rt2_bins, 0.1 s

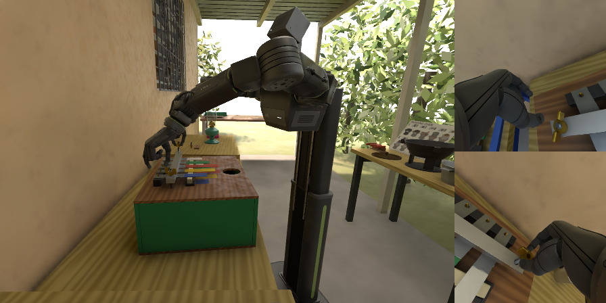R 526 -125 1100, 0 0 -100, 97 -22 0, 7, tips 13 26 104, 13 52 105, 6 37 55, -8 36 48, -19 35 44. L 609 186 1107, 0 0 -100, -98 -18 0, 23, tips 13 -15 104, 13 -64 105, 5 -36 63, -8 -33 55, -18 -33 50. Base. Camera 587 861 1318, -27 -93 -25, -96 28 2

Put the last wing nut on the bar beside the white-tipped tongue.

0 128 128 125 128 128 128 255 128 128 128 128 128 128 128 128 128 128 128 128 128 128 128 128 128 125 128 128 128 183 128 128 128 128 128 128 128 128 128 128 128 128 128 128 128 128 128 128
